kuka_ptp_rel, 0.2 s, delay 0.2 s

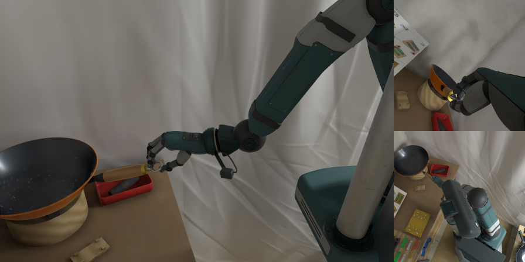R joints -77 19 134 -48 -2, 169 546 1010, 15 59 -79, 15 78 61, 14, tips 15 32 124, 24 61 125, 7 61 125. Torso joints 611. Base. Camera -425 505 1468, 85 -8 -52, -9 -100 1

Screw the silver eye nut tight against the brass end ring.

PTP_REL {A1 0.82, A2 1.16, A3 0.63, A4 -0.30, A5 23.90}
GRIP(0.0)
SET_middle({middle_x -0.8, middle_y -1.6, middle_z 0.0})
